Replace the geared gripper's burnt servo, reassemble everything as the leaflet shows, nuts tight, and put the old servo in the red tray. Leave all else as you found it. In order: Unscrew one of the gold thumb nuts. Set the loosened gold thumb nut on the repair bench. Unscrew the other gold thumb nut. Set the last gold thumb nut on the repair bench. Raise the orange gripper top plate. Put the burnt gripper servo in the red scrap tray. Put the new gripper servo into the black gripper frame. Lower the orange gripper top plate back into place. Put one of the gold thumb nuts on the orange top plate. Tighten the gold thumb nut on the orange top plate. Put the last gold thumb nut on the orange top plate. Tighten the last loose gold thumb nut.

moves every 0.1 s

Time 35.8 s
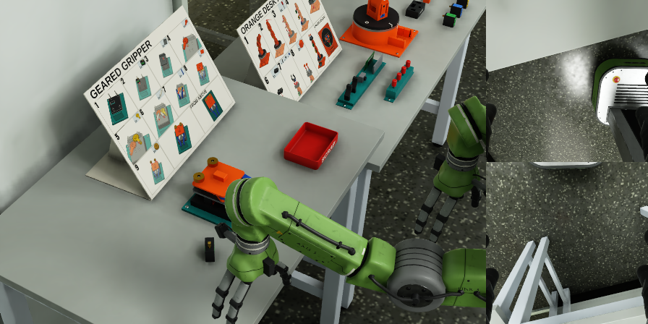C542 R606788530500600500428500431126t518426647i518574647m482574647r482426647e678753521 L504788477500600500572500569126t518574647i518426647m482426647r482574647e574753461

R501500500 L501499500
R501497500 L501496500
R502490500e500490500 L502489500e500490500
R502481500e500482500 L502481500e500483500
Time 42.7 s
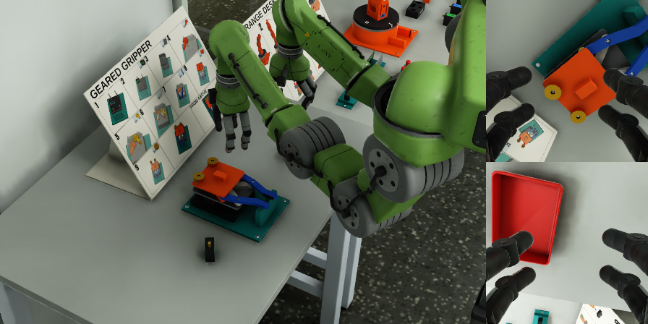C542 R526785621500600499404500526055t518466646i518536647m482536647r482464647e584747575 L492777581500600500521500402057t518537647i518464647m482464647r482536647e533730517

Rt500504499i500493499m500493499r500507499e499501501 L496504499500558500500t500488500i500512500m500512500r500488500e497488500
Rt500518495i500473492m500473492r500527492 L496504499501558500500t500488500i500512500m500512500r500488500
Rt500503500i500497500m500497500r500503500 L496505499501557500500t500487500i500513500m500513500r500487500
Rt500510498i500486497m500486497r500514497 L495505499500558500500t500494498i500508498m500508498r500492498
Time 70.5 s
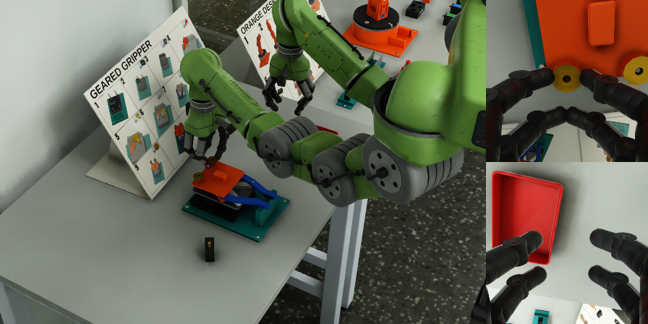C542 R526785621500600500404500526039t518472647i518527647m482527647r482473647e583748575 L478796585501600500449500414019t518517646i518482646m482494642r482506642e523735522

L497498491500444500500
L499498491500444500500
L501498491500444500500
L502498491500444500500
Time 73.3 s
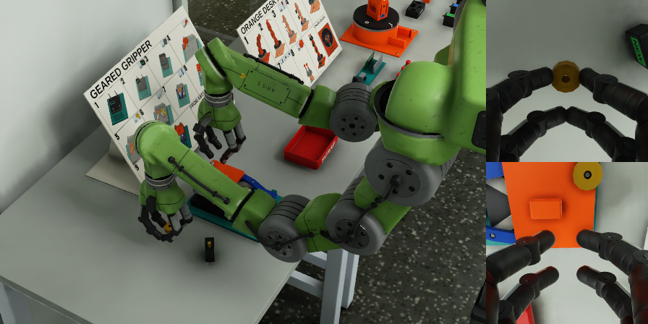C542 R484789580501600501413501550018t518483647i518517646m482517647r482484647e559747565 L457802528500600501589500455019t519516646i518481646m482494642r482506642e523756491

R467501467500506501500 L484526462
R469501470500505501500 L487526467
R482500482 L493522480
R495499494499501502500 L499517492
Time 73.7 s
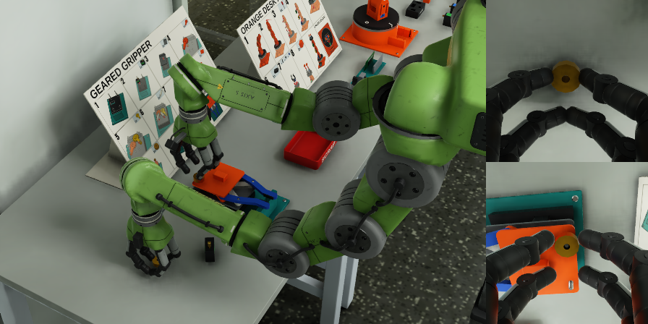C542 R474790569501600501416501555019t518482647i518518647m482518647r482482646e549742560 L452813516500600501589500455019t519516646i518481646m482494642r482506642e522759484

L502508500
hold
hold
hold
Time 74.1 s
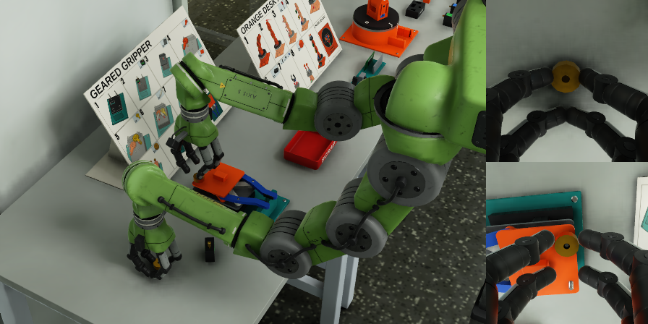C542 R474790570500600500417500555019t518482647i518518647m482518647r482482646e549743560 L453814516500600501589500455019t519516646i518481646m482494642r482506642e523760484

L500499499
hold
hold
R502499501
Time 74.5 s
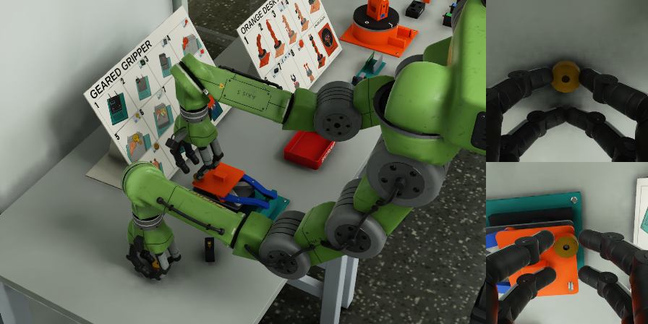C542 R474790570500600500417500555019t518482647i518518647m482518647r482482646e549743560 L452814516500600501589500455019t519516646i518481646m482494642r482506642e523760484

hold
R502499501
hold
hold
R502505500500508500500 Lt500493498i501510497m500504499r500496499
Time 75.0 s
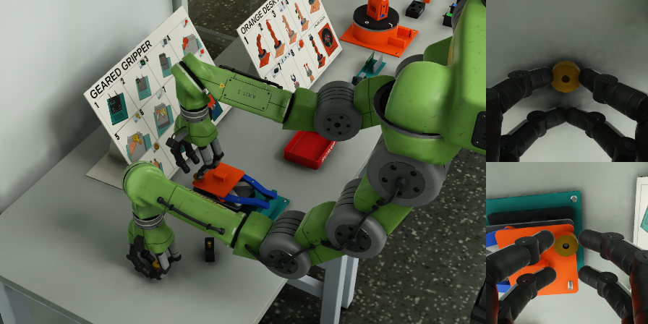C542 R474790570500600500417500555019t518482647i518518647m482518647r482482646e549743560 L452814516500600501589500455019t519516646i518481646m482494642r482506642e523760484

R502510500500514500500t500503500i500497500m500497500r500502500 Lt500501500i500501500m500501500r500499500
R501511500500511500500t500505498i500493498m500493498r500506498 Li500499500m500499500r500501500
R501508500t500518492i500475488m500474488r500525489 Lt500501500i500498500m500498500r500502500
R502508500t500501500i500499500m500499500r500502500 Lt500501500i500498500m500498500r500502500
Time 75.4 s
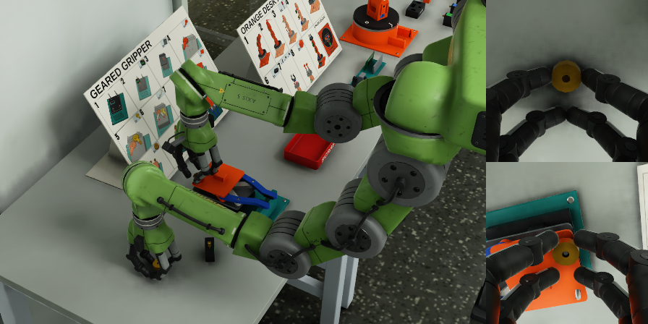C542 R474795570500600500425500567005t518489644i518510644m482510644r482489644e550744560 L452814516500600501589500455023t519518647i518479647m482492643r482507643e523760484

R502507500t500510497i500486494m500486494r500514495 Lt500502500i500498500m500497500r500503500
R502504500t500494504i500509505m500509504r500493504 Lt500507500i500494500m500489502r500512502
Rt500495502r500493503 Lt500506500i500495500m500487503r500514503
Rr500493503 Li500498500m500488503r500513503
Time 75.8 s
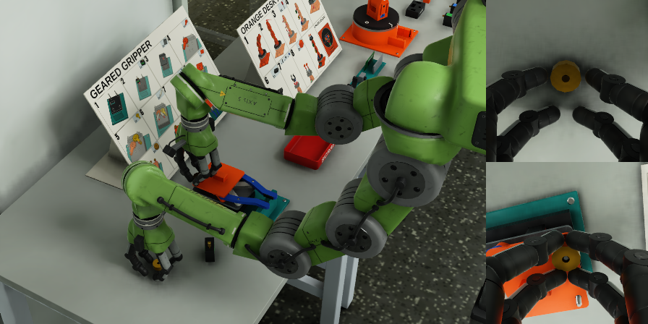C542 R474797570500600500425500566005t518489646i518510645m482510645r482490645e550745560 L452814516500600501589500455033t519524647i518475647m482484645r482516645e523760484

Rt500502501i500500502m500500502r500499502 Lm500492502r500508502
Ri500495500m500496500r500504500 Lm500495501
Rt500505500m500495500r500505500 Lr500503501
Rt500506500i500494500m500494500r500506500 Lr500502500
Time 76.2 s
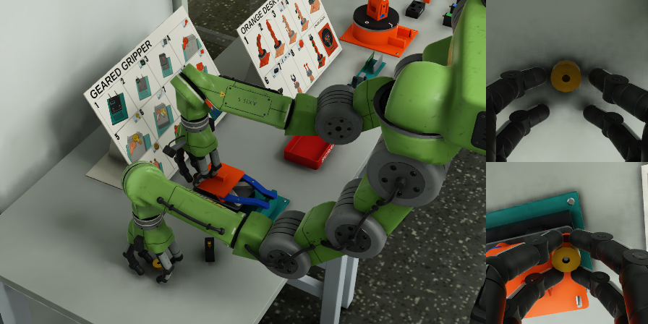C542 R474797570500600500425500566003t518490647i518509647m482510646r482490647e550745560 L452814516500600501589500455034t519525647i518475647m482476647r482524647e523760484

Rt500505500i500495500m500495500r500505500
R501499500t500504500m500495500r500505500
Rt500512493i500482490m500483491r500517491
Rt500522486i500468478m500469479r500531479
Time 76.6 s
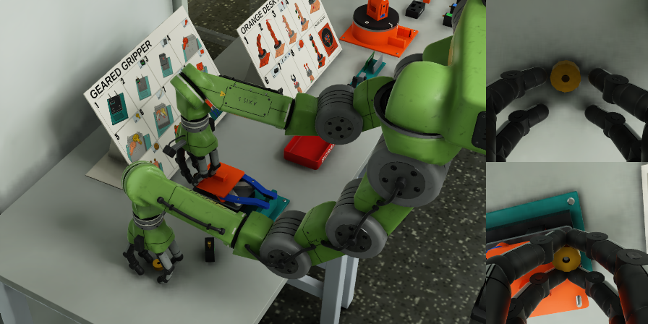C542 R474797570500600500425500566000t518494647i518506647m482506647r482493647e550745560 L452814516500600501589500455034t519525647i518475647m482476647r482525646e523760484

Rt500529480i500460468m500461469r500539469
Rt500529480i500461468m500461469r500538469
Rt500530479i500460467m500460468r500539468
Ri500459466m500460467r500540468 L502499500
R502497499t499531478i500458465m500459466r500540467 L502499501
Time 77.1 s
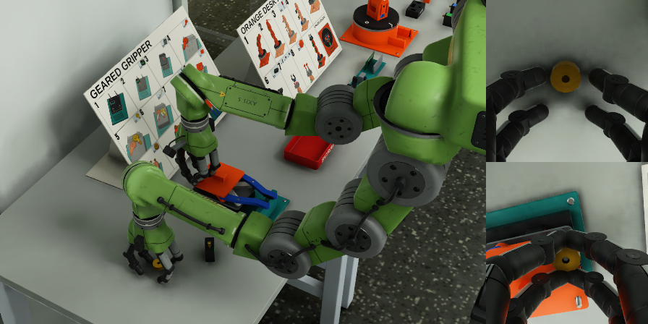C542 R474797570500600500425500566000t519495646i518504646m482505645r482496645e550745560 L452814516500600501589500455034t519525647i518475647m482476647r482525646e523760484

Ri500458464m500458465r500541466
Rt499532477i500457463m500458464r500542465
Rt500535473i500454457m500454458r500545459
Rt500536471i500452454m500453455r500546456
R501498499500487500500t500537470i500452452m500452453r500547454 L502497499
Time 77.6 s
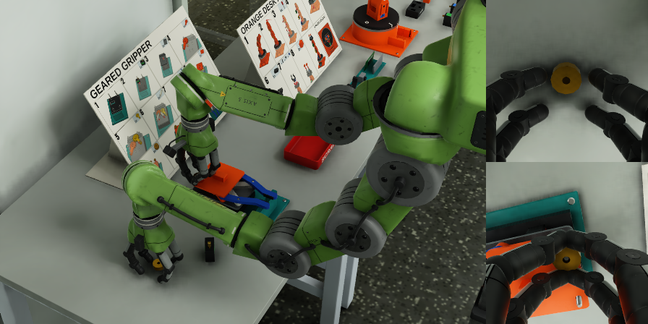C542 R474797570500600500425500566000t519495645i518504646m482505645r482496645e550745560 L452814517500600501589500455034t519525647i518475647m482476647r482525646e523760484

R501498499500463500500 L502493500
R501497499500446500500r500545456 L501491500
R501498499500440500500 L501491500
R501498500500439500500 L502486499500502500500
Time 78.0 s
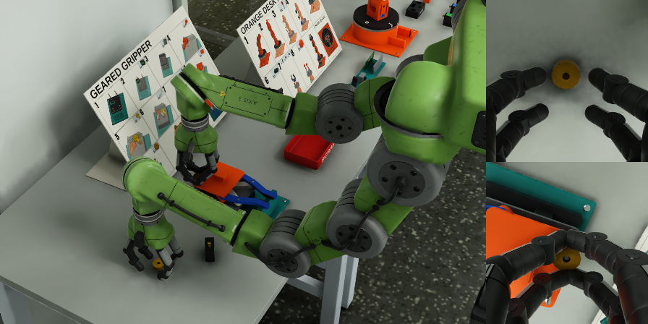C542 R474797570500600500400500503000t519496645i518504646m482504645r482498644e550744560 L452811517500600501589501455034t519525647i518475647m482476647r482525646e523759484

R501498500500439500500 L502477498500506500500
R501498500500440501500 L504474496499518500500
R501498500500440500500i500453453 L507476494499536500500
R501499500500440500500 L508480493500548500500
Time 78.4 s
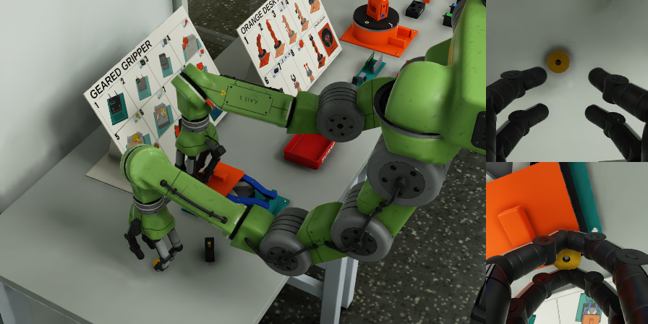C542 R474797570500600500435500424000t519497645i518503645m482505646r482497644e550743560 L454802515499600500573501431034t519525647i518475647m482476647r482525646e523758484

R501499500500440500500 L508481492500551499500
R501498500500440500500 L508481491499551499500
R501499500500440500500 L508481491499552500500
R501499500500440500500t498533473 L509482492500552500500
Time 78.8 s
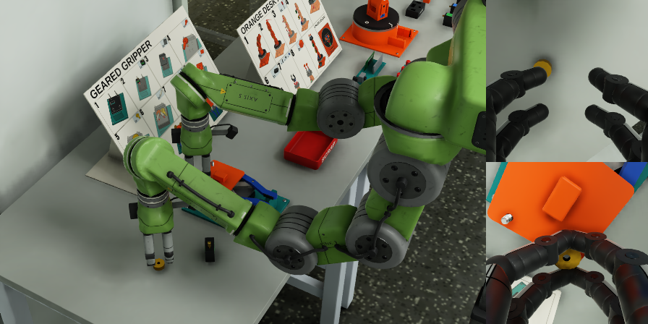C542 R474796570500600500519500402000t520500642i518504646m482505646r482497644e550741560 L457794511499600500505500400034t519525647i518475647m482476647r482525646e525754482

R501499500500440500500t498531475i500451451 L509481492500552499500
R501500500500441500500i500451450 L507485494499540499500
R501500500500440501500 L503493497499519500500
R501500500500440500500e501499500 Le501492500
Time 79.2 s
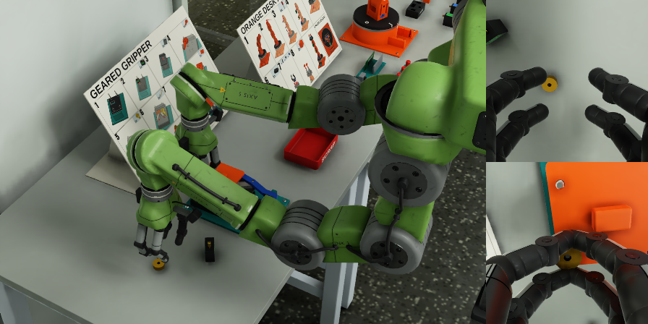C542 R474796570500600500589500454000t520500642i518506647m482505646r482497644e551738560 L460788509500600500451500413034t519525647i518475647m482476647r482525646e527749481

R501500500500440500500m500451452 L501499500500500500500
R501500500500440500500
R502500500500441500500
R502500500500440500500i500449449
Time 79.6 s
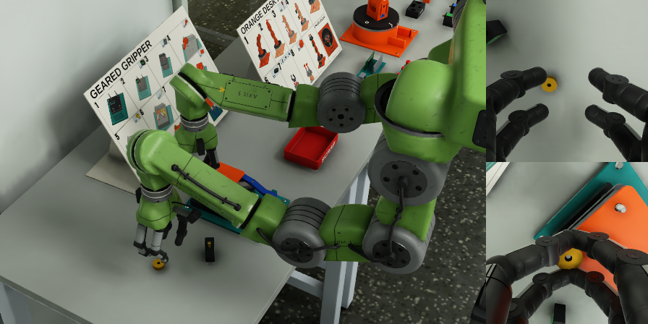C542 R474796570500600500591499540000t520501642i518507647m482505646r482497644e550737560 L460788509500600500451500413034t519525647i518475647m482476647r482525646e528748480

R501500500499440500500
R501499500499440500500
R501499501500440500500i500448448
R501500501500440501500
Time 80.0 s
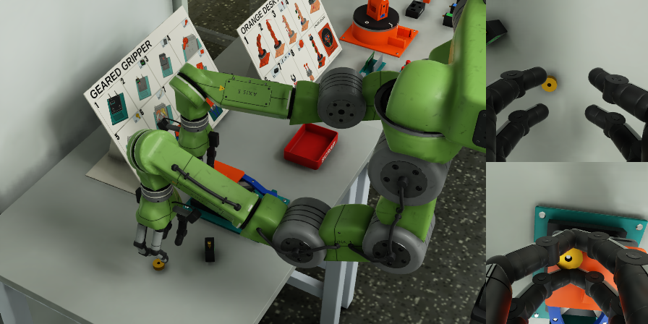C542 R474796570501600500525500597000t520501642i518507647m482505646r482497644e550734560 L460788509500600500451500413034t519525647i518475647m482476647r482525646e528748481

R501499501500441501500
R501499501500454500500t499527480i500451455m500454458r500542462
R500499500500477500500t499512492i500468477m500471480r500525483
Rt499493502i500495495m500498497r500500499
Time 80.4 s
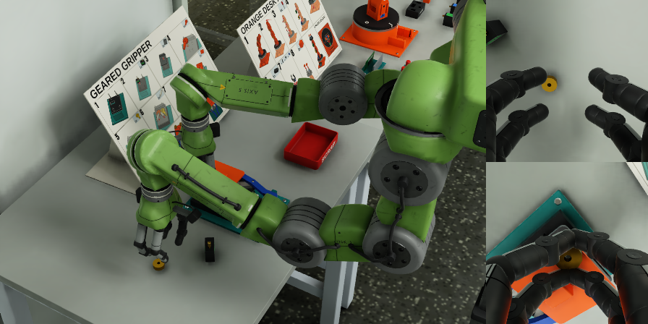C542 R474796570500600500462500592000t520500642i518507648m482505646r482497644e551732560 L460788509500600500451500413034t519525647i518475647m482476647r482525646e528748481

Rt499486504i500507499m500509500r500489502
Rt499487504m500509501
Rt499491503
R501499500m500503501
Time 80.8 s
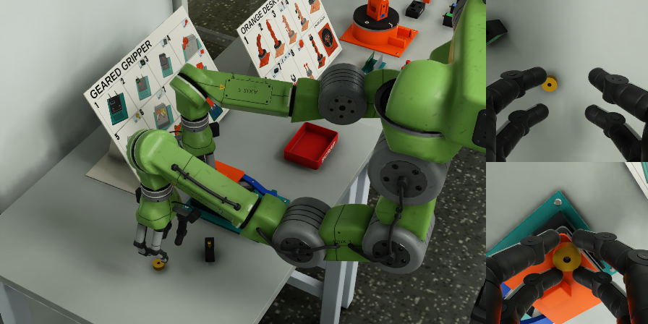C542 R474796570500600500461500592011t519486646i518513646m482513647r482487646e551732560 L459788509500600500451500413034t519525647i518475647m482476647r482525646e528748481

hold
R502499500500514500500
R502499500500538500500
R502499500500554500500
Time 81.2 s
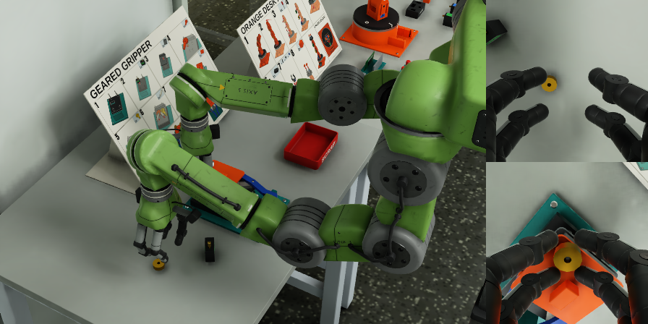C542 R474796570500600500486500599013t518486647i518514647m482514647r482486646e551733560 L460788509500600500451500413034t519525647i518475647m482476647r482525646e528748480

R502499501500559500500
R501499500500559500500
R501499500500559500500
R502498500500560500500
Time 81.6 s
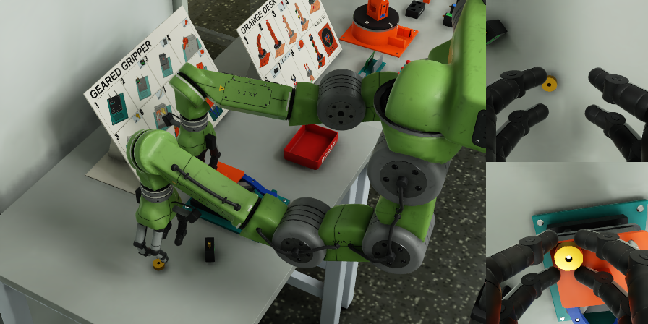C542 R474796570501600500568500573013t518486647i518514647m482514647r482486646e550736560 L459788509500600500451500413034t519525647i518475647m482476647r482525646e528748480

R502498500500560500500
R502499500500560500500
R501499500501560500500
R501499500501560500500
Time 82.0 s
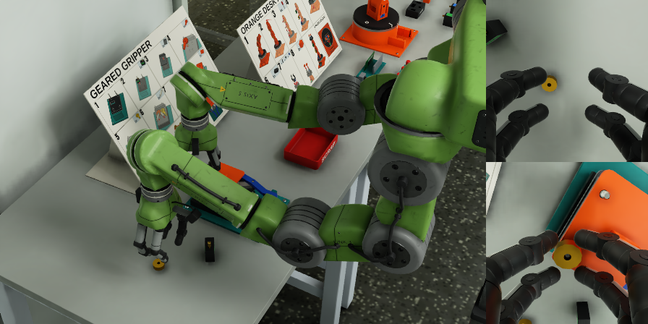C542 R474796570500600500600500492013t518486647i518514647m482514647r482486646e550739560 L460788509500600500451500413034t519525647i518475647m482476647r482525646e528748480

R501499500500559500500
R502498500500559500500
R502498500500560500500
R502499500500560500500
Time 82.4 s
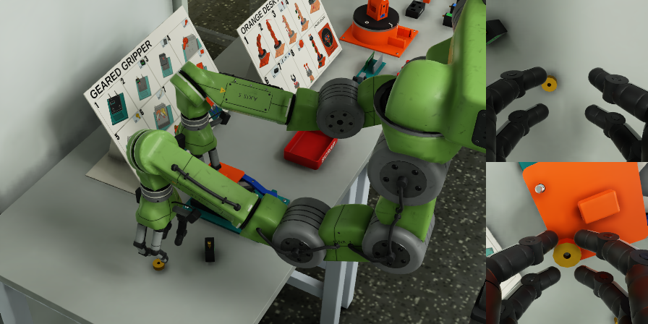C542 R474795570500600500556500417013t518486647i518514647m482514647r482486646e550741560 L459788509500600500451500413034t519525647i518475647m482476647r482525646e528748480

R501499500500559500500
R501499501500560500500
R502499500500560500500
R502499500500560500500
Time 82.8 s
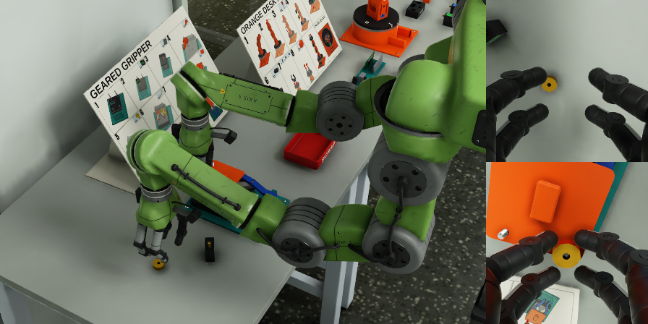C542 R474795570500600500470500405013t518486647i518514647m482514647r482486646e550743560 L459788509500600500451500413034t519525647i518475647m482476647r482525646e528748480

R501498500500559500500
R501498500500560500500
R502499500500560500500
R502499500500560500500
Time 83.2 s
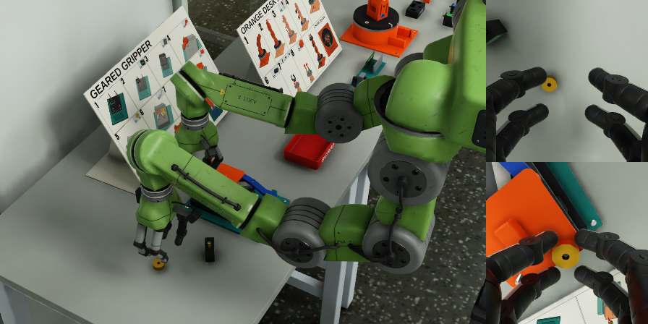C542 R474795570500600500407500464013t518486647i518514647m482514647r482486646e550744560 L459788509500600500451500413034t519525647i518475647m482476647r482525646e528748480

R501500500500560500500
R501502500500560500500
R501502500501559501500
R502501500501546500500t500505500i500495500m500495500r500504501
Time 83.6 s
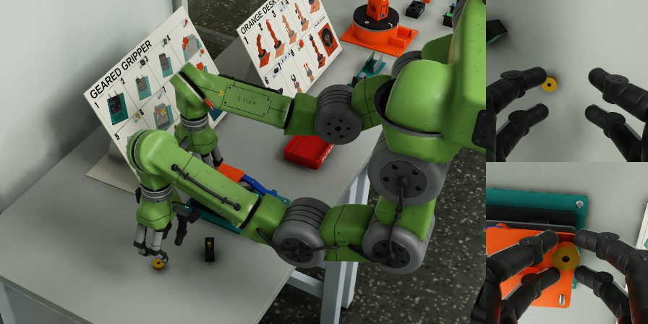C542 R474796570500600501414500550013t518486647i518514647m482514647r482486646e550745560 L459788509500600500451500413034t519525647i518475647m482476647r482525646e528748480

R502500500500522500500
Rt500505500i500495500m500495500r500504500
Rt500505500i500495500m500494500r500506500
Rt500505500i500495500m500494500r500506500
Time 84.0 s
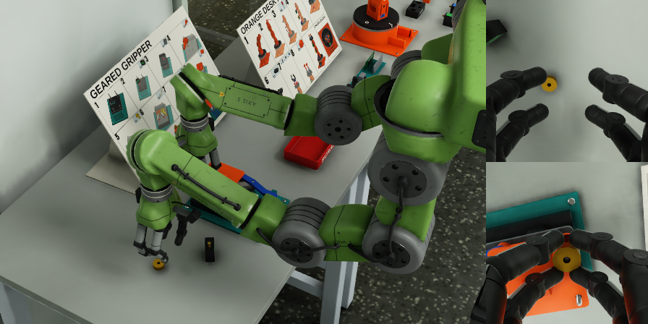C542 R474796570500600501425500566002t518491647i518509647m482509647r482489647e550745560 L460788509500600500451500413034t519525647i518475647m482476647r482525646e528748480

Rt500505500i500495500r500506500
Rt500505498i500492497m500491496r500509496
Rt500519490i500473485m500473484r500527484
Rt500526484i500463475m500463475r500536475
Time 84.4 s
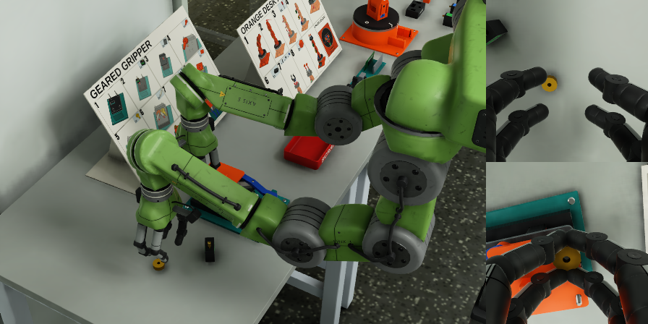C542 R474796570500600501425500566000t518495647i518505647m482505647r482495646e550745560 L460788509500600500451500413034t519525647i518475647m482476647r482525646e528748480

Rt500530479i500459467m500458467r500541468
Rt500533476i500456462m500457463r500541465
R501499500500487500500t500537470i500451453m500452453r500546456
R501499500500463500500t500535472i500454456m500452454r500545457
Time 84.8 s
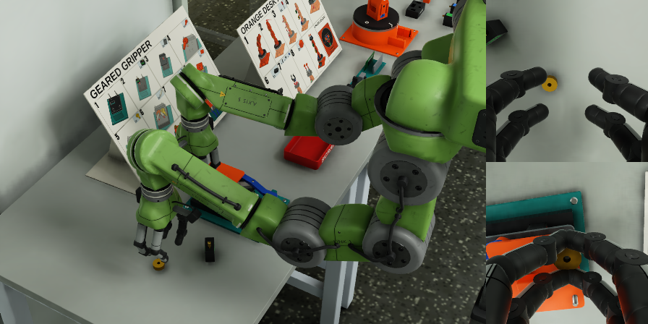C542 R474796570501600500416500554000t519497646i518503645m482503646r482498644e550745560 L460788509500600500451500413034t519525647i518475647m482476647r482525646e528748480

R501498500500446501500i500453455r500545457
R501498500500441501500t499537469i500452451m500451450r500546454
R501498500500440500500t499536470i500453452
R501499500500439500500
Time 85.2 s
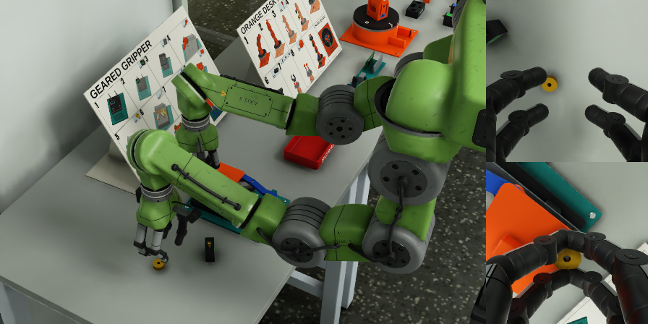C542 R474796570500600500405500469000t519497645i518503645m482504646r482498644e550745560 L460788509500600500451500413034t519525647i518475647m482476647r482525646e528748480

R501499500500440500500
R501498499500441500500
R501499499500440500500i500452452
R501499500500440500500
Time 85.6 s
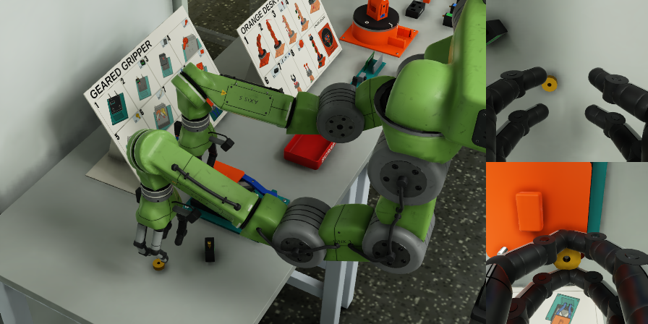C542 R474796570500600500465500406000t519497645i518504645m482505647r482497644e551744560 L460788509500600500451500413034t519525647i518475647m482476647r482525646e528748480

R501499500500440500500
R501499499500441500500m500449448
R501499499500440500500
R501499500500440500500
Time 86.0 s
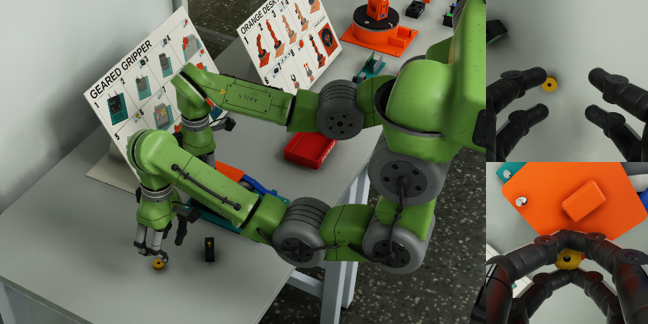C542 R474796570500600499551499414000t520498645i518503645m482505647r482497644e550742560 L460788509500600500451500413034t519525647i518475647m482476647r482525646e528748480

R501499500500441500500
R501499499500440501500
R501499499500440501500
R501499500500440500500
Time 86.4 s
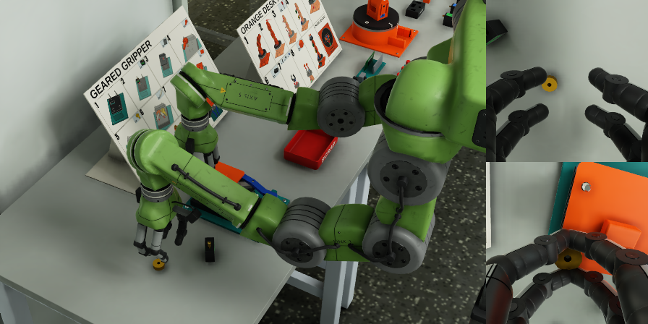C542 R474796570500600500599500486000t520498645i518504646m482505647r482497644e550740560 L460788509500600500451500413034t519525647i518475647m482476647r482525646e528748480

R501499500500441500500i500451451
R501499500500440500500
R502499500500440500500
R502499500500440501500m500451449r500545455
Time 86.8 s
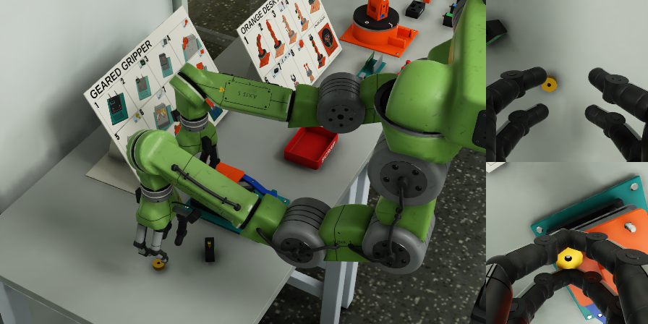C542 R474796570501600500573499569000t520498645i518505646m482504646r482498644e550737560 L460788509500600500451500413034t519525647i518475647m482476647r482525646e528748480

R501499500500440501500i500450450
R501499501500441500500
R501499501500440500500
R501499501500440500500
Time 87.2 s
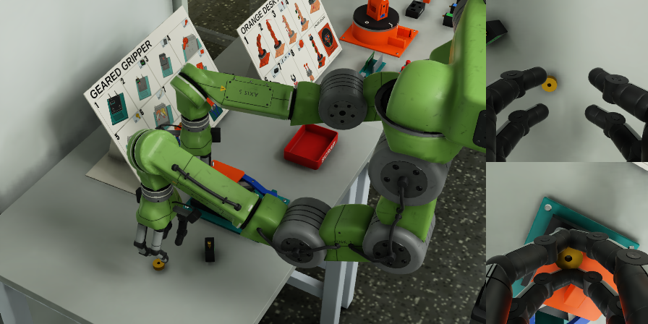C542 R474796570500600500492500600000t520498645i518506646m482504647r482498644e551735560 L460788509500600500451500413034t519525647i518475647m482476647r482525646e528748481

R501499501500454500500t499532474i500452456m500453455r500543461
R500499501500478500500t499517488i500469479m500470478r500525483
R500499501500494500500t499497499i500497496m500498495r500499499
Rt499489502i500509500m500508499r500487503
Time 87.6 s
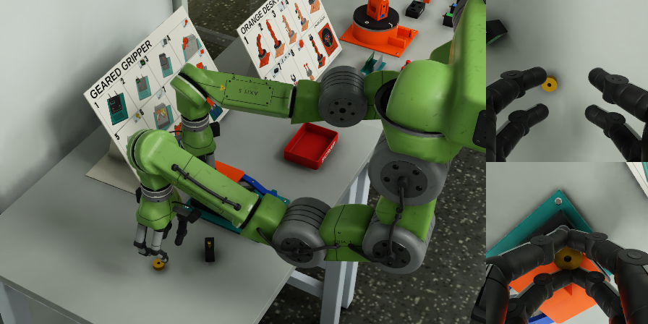C542 R474796570500600501461500592000t519494645i518506646m482508647r482497643e551733560 L460788509500600500451500413034t519525647i518475647m482476647r482525646e528748481

Rr500488503
hold
Rr500494502
Rr500498501
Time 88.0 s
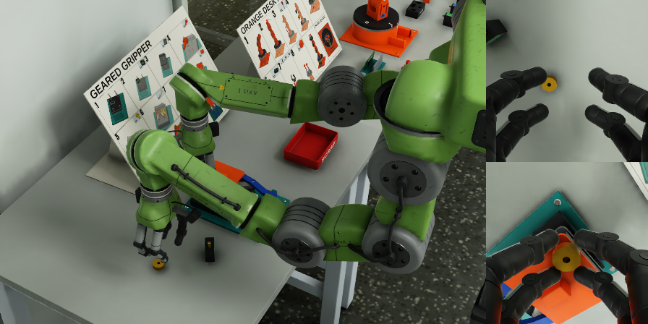C542 R474796570500600501462500592012t519486647i518514646m482513646r482486647e551733560 L459788509500600500451500413034t519525647i518475647m482476647r482525646e528748481

R502500500500513500500r500499500
R502499500500537500500
R502499500500554500500
R501499500500559500500
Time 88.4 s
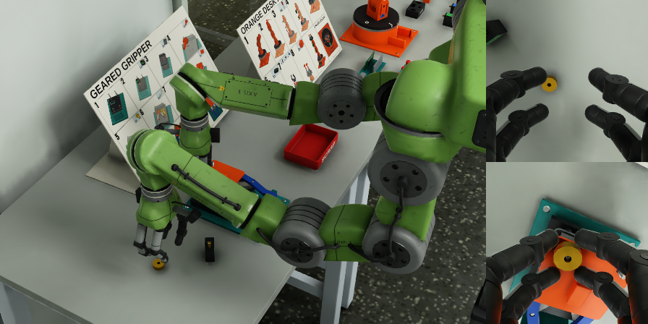C542 R474796570501600500519500598012t519486647i518514646m482514646r482486647e550735560 L460788509500600500451500413034t519525647i518475647m482476647r482525646e528748480

R501499500500560500500
R502498500500560501500
R502499500500559501500
R502499500500560500500
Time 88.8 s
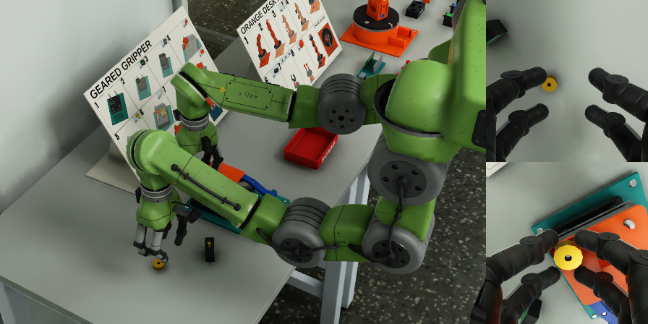C542 R474796570500600500588500547012t519486647i518514646m482514646r482486647e551738560 L460788509500600500451500413034t519525647i518475647m482476647r482525646e528748480

R501498500500560500500
R501499500500560500500
R501499500500559500500
R502498500500559500500
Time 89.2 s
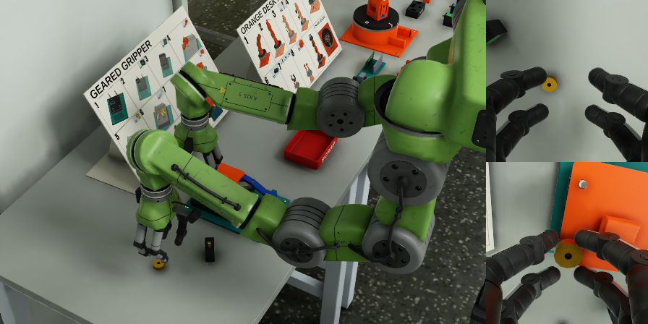C542 R474795570500600500592500460012t519486647i518514646m482514646r482486647e550740560 L459788509500600500451500413034t519525647i518475647m482476647r482525646e528748480

R502499500500560500500
R502499500500560500500
R501498500500560500500
R501498500500560500500
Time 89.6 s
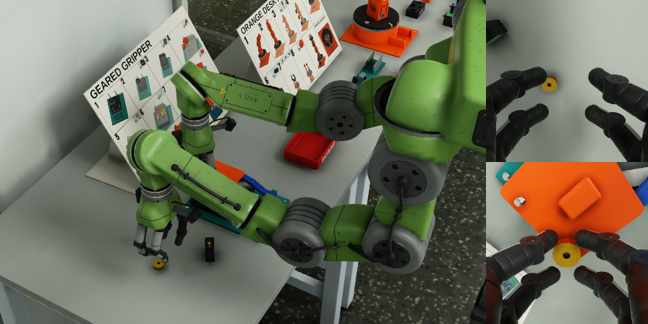C542 R474795570500600500525500403012t519486647i518514646m482514646r482486647e550742560 L460788509500600500451500413034t519525647i518475647m482476647r482525646e528748480

R502499500500560500500
R502499500500559500500
R501498500500559500500
R501498500500559500500
